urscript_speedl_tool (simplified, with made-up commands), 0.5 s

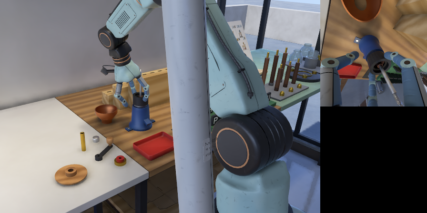R -79 423 1000, 26 94 21, 72 -34 61, 66, tips 0 -47 146, 34 18 150, -34 15 149. Base. Camera 552, 1 42 91, 100 -3 0

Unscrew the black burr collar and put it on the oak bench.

speedl(in_tool([-0.034, 0.012, 0.005, 0.01, 0.56, -1.63]), a=5)
rq_move(163)
set_thumb([0.000, 0.000, 0.000])
set_index([0.000, 0.000, 0.000])
set_middle([0.000, 0.000, 0.000])
set_base([0.000, 0.000, 0.000])
